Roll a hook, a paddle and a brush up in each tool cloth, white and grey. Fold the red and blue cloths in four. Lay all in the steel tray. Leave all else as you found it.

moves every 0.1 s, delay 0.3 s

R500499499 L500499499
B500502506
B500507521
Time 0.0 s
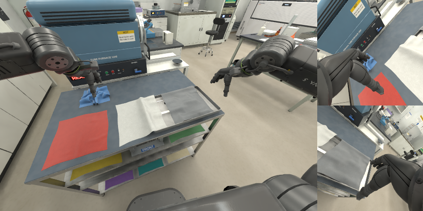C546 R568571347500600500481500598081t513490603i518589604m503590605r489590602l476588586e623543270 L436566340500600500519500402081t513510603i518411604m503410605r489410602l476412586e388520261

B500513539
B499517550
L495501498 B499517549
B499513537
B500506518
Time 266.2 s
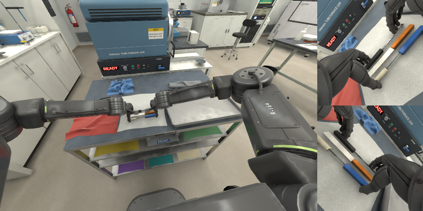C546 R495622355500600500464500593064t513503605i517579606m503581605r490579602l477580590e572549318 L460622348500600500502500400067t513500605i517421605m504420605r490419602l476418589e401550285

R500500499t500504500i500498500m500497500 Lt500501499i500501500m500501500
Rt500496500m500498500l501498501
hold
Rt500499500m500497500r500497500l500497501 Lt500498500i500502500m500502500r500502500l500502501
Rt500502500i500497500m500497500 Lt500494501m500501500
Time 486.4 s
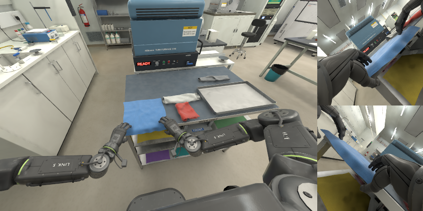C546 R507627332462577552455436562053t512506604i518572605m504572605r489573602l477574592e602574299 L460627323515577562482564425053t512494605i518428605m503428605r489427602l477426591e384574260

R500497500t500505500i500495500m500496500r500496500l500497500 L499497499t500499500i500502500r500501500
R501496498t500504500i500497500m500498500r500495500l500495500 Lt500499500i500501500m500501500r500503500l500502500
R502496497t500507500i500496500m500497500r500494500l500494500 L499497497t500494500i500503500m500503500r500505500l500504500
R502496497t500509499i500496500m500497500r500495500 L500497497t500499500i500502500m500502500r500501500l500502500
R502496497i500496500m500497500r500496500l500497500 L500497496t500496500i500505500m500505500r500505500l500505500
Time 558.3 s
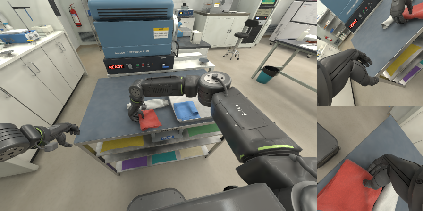C546 R475621341539592508410540482022t513523604i518557605m503558605r489554603l477556592e547554321 L413603302500600500502500400040t512487604i517435605m503435605r489434602l477432592e372554214

R504500500501500498500t501511497i500495498m500498499
R504500500501500498500t501511497i500494499
R504500500500500498500m500497499l500499500
Ri500498500r500499500l500499500
R502500499500500499500i500497500m500498500r500498500l500498500
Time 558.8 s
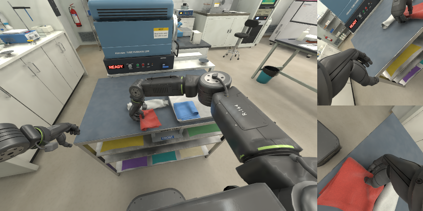C546 R476621341541591508411542482012t513529603i518552604m503554605r489551603l477552592e547554321 L413603302500600500502500400040t512487604i517435605m503435605r489434602l477432592e372554214

R502500499t500503499i500497499
Rm500498500
Rt500504499i500497499r500499500l500499500
hold
Rr500499500
R501499500t500504499i500496499m500498500r500499500l500499500
hold
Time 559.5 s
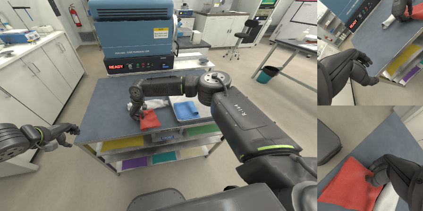C546 R477621342543590509412544482003t514535602i518550604m503551604r489547602l477549592e547554321 L413603302500600500502500400040t512487604i517435605m503435605r489434602l477432592e372554214

hold
Rt500505499m500498499r500499500l500499500
Ri499495499
hold
Rt500505498m500497499r500499500l500499500
Rt500506498i500494498
Rr500499500l500499500
Rr500499500
hold
R502499499
R503496499499500504500
R504493500499500509500
R505491500498500513500
R506489500497500515500e527502500
R506489500497500515500l500499500
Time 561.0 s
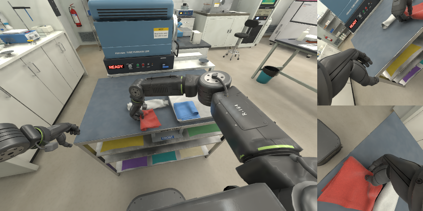C546 R477621342542590509412543482002t514535603i518549605m503549604r489545603l477546592e547553321 L413603302500600500502500400040t512487604i517435605m503435605r489434602l477432592e372554214

R506488500497500516500
R507488500496500518500
R509487501496500520500
R510487501495500522500
R511487501495500523500
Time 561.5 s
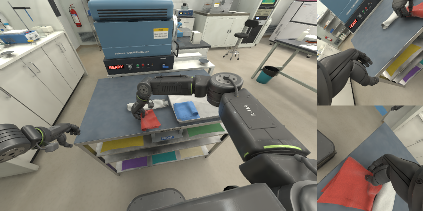C546 R478618342528596506406528481001t513535603i518549605m503549604r489545603l476546592e557555321 L413603302500600500502500400040t512487604i517435605m503435605r489434602l477432592e372554214

R511487501495500524500
R511488501496500523500
R508491502497501517500
hold
R503497500
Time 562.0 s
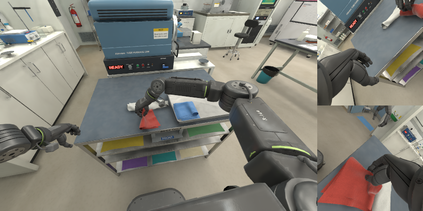C546 R480613342498600500402498480001t513535603i518549605m503549604r489545603l476545592e570562319 L412604302500600500502500400040t512487604i517435605m503435605r489434602l477432592e372554214

hold
R501499499
hold
R501500499500500501500
R500503499499500505500
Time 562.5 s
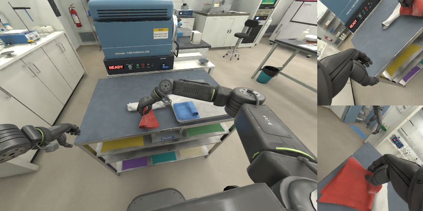C546 R482611342483599497403483481001t513535603i518549605m503549604r489545602l476545592e576566316 L412604302500600500502500400040t512487604i517435605m503435605r489434602l477432592e372554214

R498506499498500510500
R497509499497500514500
R497510499497500515500e505523493
R497511498498500511500
R496511498
R494512498
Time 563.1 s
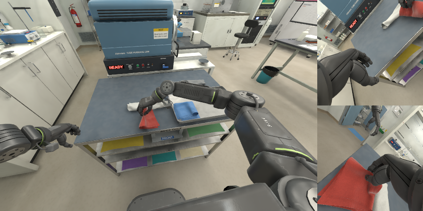C546 R481612342476597495405476482001t513535603i518549605m503549604r489545602l476545592e577570315 L412604302500600500502500400040t512487604i517435605m503435605r489434602l477432592e372554214

R494511498
R494509498501500496500t500504499
R495506498502500492500i499495499
R495503498503500488500t500501500i500497499m501500500r500501500l500502500
R495502498503500486500t500496501i500501500m500502501r500505500l500505500
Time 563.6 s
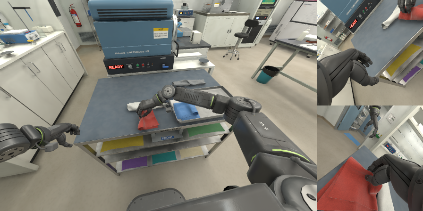C546 R478616342467594494408466482001t513535603i518549605m503549604r489545602l476545592e577574314 L412603302500600500502500400040t512487604i517435605m503435605r489434602l477432592e372554214

R496502498503500485500t499489502i500506500m500507501r500510500l499510500
R496502498503500485500t499492501i500503500m500503500r500506500l501506500
R496501499503500487500t500490501i500507500m500506500r500508500l501508500
R496501499503500490500t500497500i500502500m500501500r500502500l501503500
R496501499502500492500t500493500i500506500m500506500r500507500l500507500
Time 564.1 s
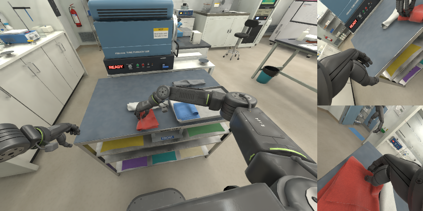C546 R477619341480598496404480481007t513531604i518550605m503551605r489550602l476551592e572570317 L412603302500600500502500400040t512487604i517435605m503435605r489434602l477432592e372554214

R495501498502500493500t500498500i500502500m500502500r500502500l500502500
R495501498501500493500t500493500i500507500m500507500r500507500l500507500
R495500498501500493500t500498500i500502500m500502500r500502500l500502500
R495500498501500493500t500493500i500506500m500506500r500506500l500507500
R495500498502500493500t500498500i500502500m500502500r500502500l500502500e485487504
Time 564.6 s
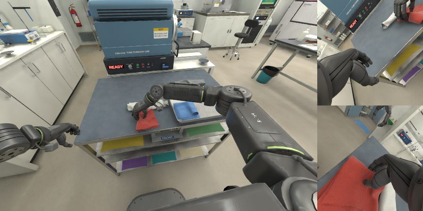C546 R475619341494600499402494481024t512521605i518558605m503558605r489558603l477560592e567565319 L412603302500600500502500400040t512487604i517435605m503435605r489434602l477432592e372554214

R495500498502500492500t500493500i500507500m500507500r500507500l500507499e485488503
R495500498502500492500t500498500i500502500m500502500r500502500l500501499
R494500498502500491500t500494500i500506500m500506500r500506500l500506500
R495500498502500492500t500494500i500506500m500506500r500506499l500505500
R496500498502500494500i500505500m500505500l500505500
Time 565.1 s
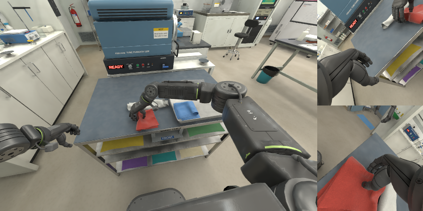C546 R473620341504600501402504481037t512515605i518564605m503564605r489565603l477566592e561561320 L412603302500600500502500400040t512487604i517435605m503435605r489434602l477432592e372554214

hold
hold
R501499499
hold
hold
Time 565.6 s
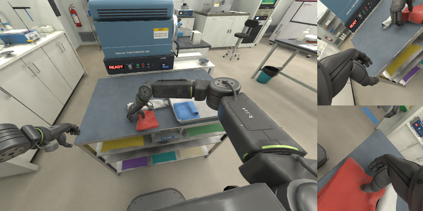C546 R472620341513599503403514481051t512507605i518571605m503571605r489572602l477574592e556559321 L413603302500600500502500400040t512487604i517435605m503435605r489434602l477432592e372554214

R501496499500500496500t501504500i500498500m500499500r500498500l500499500
R501492499501500492500t501509500i500496500m500498500r500497500l500497500
R501489499502500489500t500502500i500499500m500499500
R501488499503500488500t500505500i500497500m500497500r500496500l500496500
R499490499502500490500t500499500r500498500l500498500
R497493499502500492500t500502500i500498500m500499500r500495500l500496500
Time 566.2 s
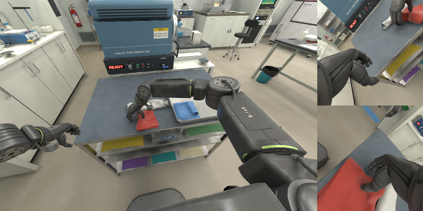C546 R471620341517599503403517481047t513511605i518570605m503571605r489571602l477572592e555558321 L413603302500600500502500400040t512487604i517435605m503435605r489434602l477432592e372554214

R496495498501500494500t500507499i500496500m500498500
R495496498501500495500t500504500i500495500m500495500r500496500l500496500
R495497498501500496500r500497500l500497500
R495498498501500496500t500499500i500499500m500499500
R496501498t500505499i500497500m500499500
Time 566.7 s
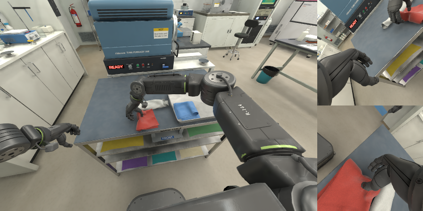C546 R471616341528596506406529481041t513514605i518567605m503568605r489566602l477567592e549553321 L413603302500600500502500400040t512487604i517435605m503435605r489434602l477432592e372554214

R498505499501500498500t499500500i500499500m500498500
R500509499t500503500i500498500m500498500r500495500l500495500
R500511499501500499500t500498500i500501500m500498500r500500501l501500500
R501511499t500498500r500501500l500501500
R501511499500500499500i500501500
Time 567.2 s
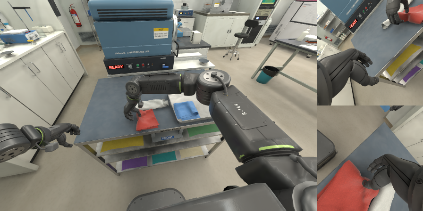C546 R469616340534594507408534482030t513519604i518561605m503563605r489562602l477564592e545552321 L413603302500600500502500400040t512487604i517435605m503435605r489434602l477432592e372554214

R501508499
hold
hold
hold
hold
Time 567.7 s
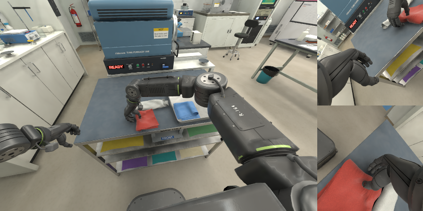C546 R469620340535593507408536482032t512517604i518562605m503562605r489562602l477563592e544555321 L413603302500600500502500400040t512487604i517435605m503435605r489434602l477432592e372554214

R502500500500500499500t500502500i500499500m500499500r500495500l500495500
R503500500501500498500t501507499i500496499m500498499r500494500l500494500e496497500
R504500500501500497500t500504500i500496500m500496500r500497500l500497500e495494500
R504500500501500497500t500503500i500498500m500499500r500497500l500497500e496494499
R504500499501500497500t500499501m500499501l500499500e495497500
R504500499501500497500t500503500i500496500m500495500r500496500l500497500
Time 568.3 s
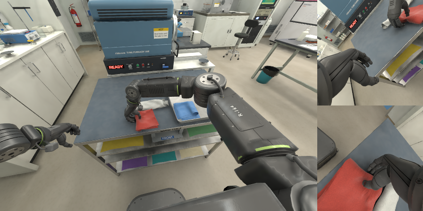C546 R470621340536593507409537482026t513521604i518559605m503560605r489558602l477559592e543555321 L413603302500600500502500400040t512487604i517435605m503435605r489434602l477432592e372554214

R503500499501500497500t500504500
R503500500t500505500i500496500m500494500r500496500l500496500
R503500500500500498500t500504500i500496500m500496500
R504500500500500498500t500503499i500498499m500499499r500496500l500495500
R504500500500500498500t501508498i500495499m500498499r500495500l500495500
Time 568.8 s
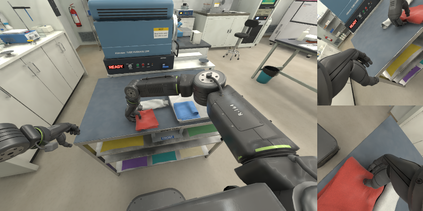C546 R471621340540591508410541482018t513524604i518555605m503554605r489554602l477556592e542553321 L413603302500600500502500400040t512487604i517435605m503435605r489434602l477432592e372554214

R504500500501500498500t501511497i500494499m500497499
hold
Rt500506498m500497500l501498500
Rt500505498i500497499r500498500
Ri500496499m500497499l500498500
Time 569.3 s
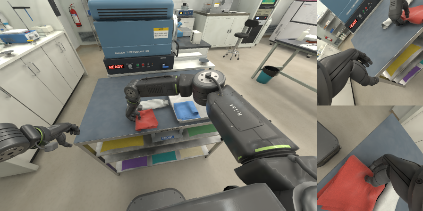C546 R472621341542590509412543483003t514534603i518549604m503550604r489547602l476549592e542552321 L413603302500600500502500400040t512487604i517435605m503435605r489434602l477432592e372554214

Rt500505498
Rt500506498
R501499499r500499500
Rl500499500
Rm500497499
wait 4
R503495500
R504491500499500501500
R504487500499500502500
R504486499i499496498
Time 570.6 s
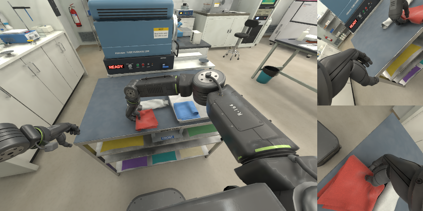C546 R472621341543590509412544483002t513534603i518548605m503548605r489545602l477546592e541552321 L413603302500600500502500400040t512487604i517435605m503435605r489434602l477432592e372554214

R504485499500500502500r500499500
R505485500500500502500
R507484501499500503500i500496499
R509482501499500504500
R511480501499500505500
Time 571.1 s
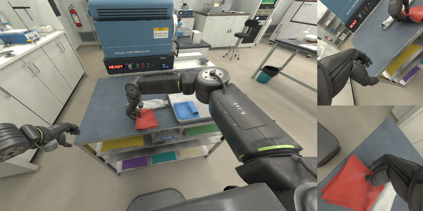C546 R473616341541591509411542482001t513534602i517548604m503548605r489544602l477546592e544551321 L413603302500600500502500400040t512487604i517435605m503435605r489434602l477432592e372554214

R511480501499500506500
R511480501499500506500
R511479501499500506500
R513479502499500505500e519492499
R515480502499500505500e519492499
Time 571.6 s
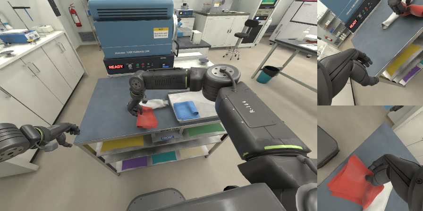C546 R476610341536593508409537482001t513534603i518548605m503548605r489544602l477546592e550548321 L413603302500600500502500400040t512487604i517435605m503435605r489434602l477432592e372554214

R516480502499500505500e521492498
R517481502498500505500
R517481502498500505500
R517481502499500505500
R516479502499500505500
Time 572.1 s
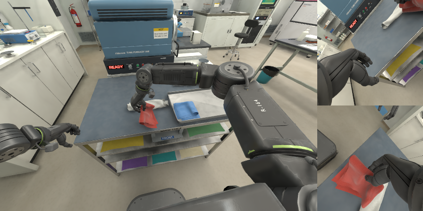C546 R480604342530595507407531482001t513534603i518548605m503548605r489544602l477546592e557546321 L413603302500600500502500400040t512487604i517435605m503435605r489434602l477432592e372554214

R515477502499500505500
R514476502499500505500
R514476502499500505500
R513476502499500504500
R513477502499500504500
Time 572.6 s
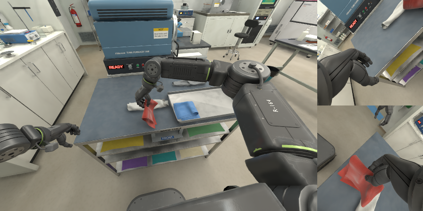C546 R486595343523597505405523481001t513534603i518548605m503548605r489544602l477546592e565544320 L412603302500600500502500400040t512487604i517435605m503435605r489434602l477432592e372554214

R510483501
hold
R503495499
hold
hold
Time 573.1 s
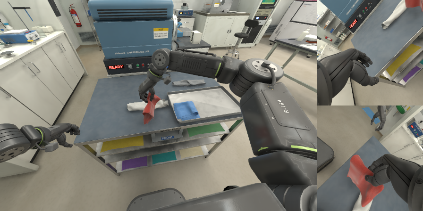C546 R490587344518598504403518481001t513534603i518548605m503548605r489544602l477546592e571543318 L412603302500600500502500400040t512487604i517435605m503435605r489434602l477432592e372554214

hold
hold
hold
hold
hold
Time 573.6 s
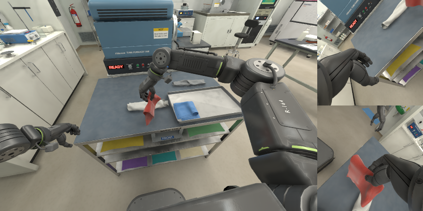C546 R490587344517598504403518481001t513534603i518548605m503548605r489544602l477546592e572542318 L412603302500600500502500400040t512487604i517435605m503435605r489434602l477432592e372554214

hold
hold
hold
hold
hold
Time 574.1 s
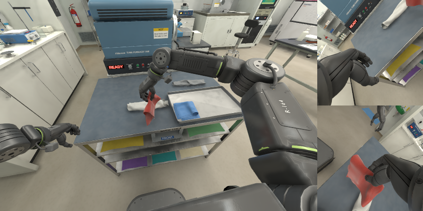C546 R490587344517598504403518481001t513534603i518548605m503548605r489544602l477546592e572542318 L412603302500600500502500400040t512487604i517435605m503435605r489434602l477432592e372554214

hold
hold
hold
hold
hold
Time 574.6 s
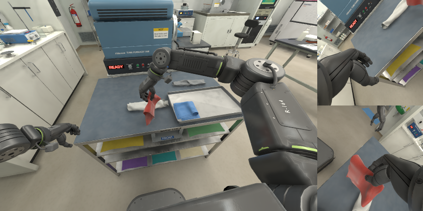C546 R490587344517598504403518481001t513534603i518548605m503548605r489544602l477546592e572542318 L412603302500600500502500400040t512487604i517435605m503435605r489434602l477432592e372554214

hold
hold
hold
hold
hold
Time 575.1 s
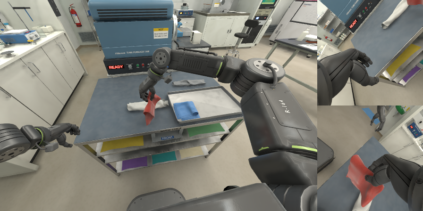C546 R490587344517598504403518481001t513534603i518548605m503548605r489544602l477546592e572542318 L412603302500600500502500400040t512487604i517435605m503435605r489434602l477432592e372554214

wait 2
B501498500
B503492500
B506483500
B510473500
B514463501
B517454501
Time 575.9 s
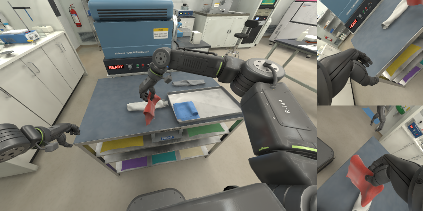C546 R491587344518598504404518481001t513534603i518548605m503548605r489544602l477546592e572542319 L413603302501600500502500400040t512487604i517435605m503435605r489434602l477432592e373554215

B519447501
B521442501
B523437501
B524434501
B525432501
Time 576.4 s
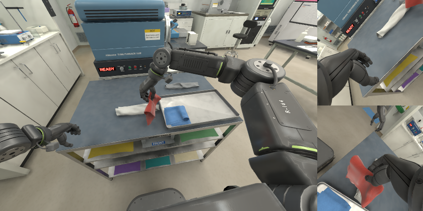C546 R491587344517598503403518481001t513534603i518548605m503548605r489544602l477546592e572543318 L413603302500600500502500400040t512487604i517435605m503435605r489434602l477432592e373554215

B525432501
B524434501
B523438500
B521442500
B519448501
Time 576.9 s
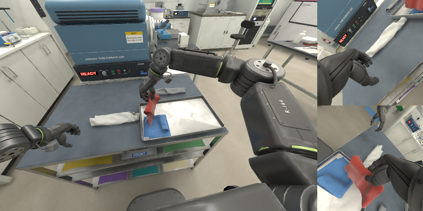C546 R490587344517598504403518481001t513534603i518548605m503548605r489544602l477546592e572542318 L412603302500600500502500400040t512487604i517435605m503435605r489434602l477432592e372554214

B516455501
B514464501
B510473500
B506483500
hold
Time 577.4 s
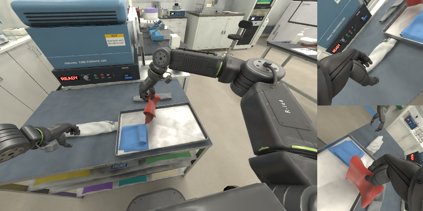C546 R490587344517598503403517481001t513534603i518548605m503548605r489544602l477546592e571542318 L412603301500600500502500400040t512487604i517435605m503435605r489434602l477432592e371554214

hold
hold
hold
hold
hold
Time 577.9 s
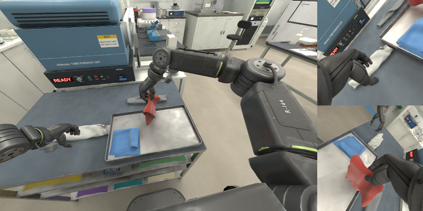C546 R490587344517598503403517481001t513534603i518548605m503548605r489544602l477546592e571542318 L412603301500600500502500400040t512487604i517435605m503435605r489434602l477432592e371554214

hold
hold
hold
hold
hold
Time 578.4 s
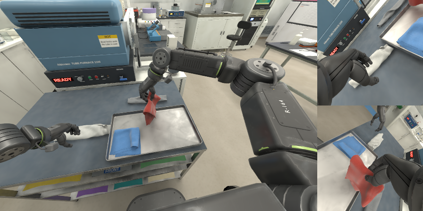C546 R490587344517598504403518481001t513534603i518548605m503548605r489544602l477546592e572542318 L412603302500600500502500400040t512487604i517435605m503435605r489434602l477432592e372554214

hold
hold
hold
hold
hold
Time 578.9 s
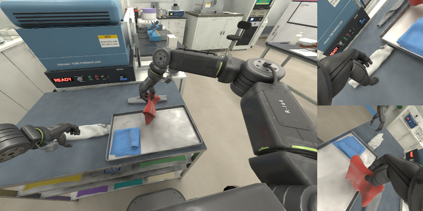C546 R490587344517598504403518481001t513534603i518548605m503548605r489544602l477546592e572542318 L412603302500600500502500400040t512487604i517435605m503435605r489434602l477432592e372554214

hold
hold
hold
R517500501
R534501503500500499500
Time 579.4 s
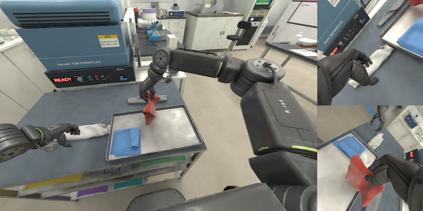C546 R490587344517598504403518481001t513534603i518548605m503548605r489544602l477546592e572542318 L412603302500600500502500400040t512487604i517435605m503435605r489434602l477432592e372554214

R549501505
R555501506500500498500e538498485
R557501506500500498500e537493483
R557502506e537493481
R556502505500500498500e534495481
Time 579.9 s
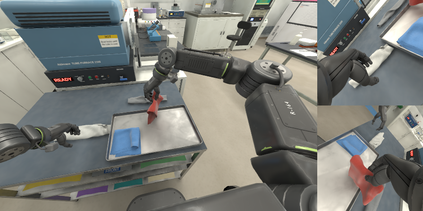C546 R496587345518598504404518481001t513534603i518548605m503548605r489544602l477546592e578543316 L413603302500600500502500400040t512487604i517435605m503435605r489434602l477432592e372554214

R557501506501500497500e532493480
R557502506e529492480
R557501506e528491479
R556502506500501498500e526492479
R556501505500501498500e524492479
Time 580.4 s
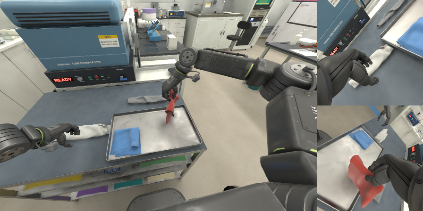C546 R519588348520598504404520481001t513534603i518548605m503548605r489544602l477546592e591541309 L412603302500600500502500400040t512487604i517435605m503435605r489434602l477432592e372554214

R556501505500501497500e521492480
R556501505e520494480
R556501506500500497500e518496481
R553502506
R540507504501500496500
